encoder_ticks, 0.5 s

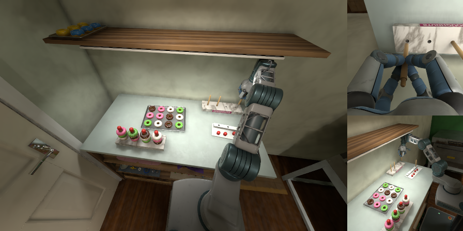R joints 19 0 43 52 1 70 -64, 745 -238 168, 23 -8 -97, 70 70 11, 7, tips 0 -14 157, 14 0 157, 0 12 157, -12 0 157. Torso joints 587. Base. Camera 18 174 707, 66 9 -75, 14 -99 0
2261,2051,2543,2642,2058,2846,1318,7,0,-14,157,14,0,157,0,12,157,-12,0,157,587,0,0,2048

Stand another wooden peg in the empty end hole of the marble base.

2262,2049,2614,2557,2041,2849,1332,0,0,-6,153,0,0,149,0,-2,149,1,0,149,587,0,0,2048
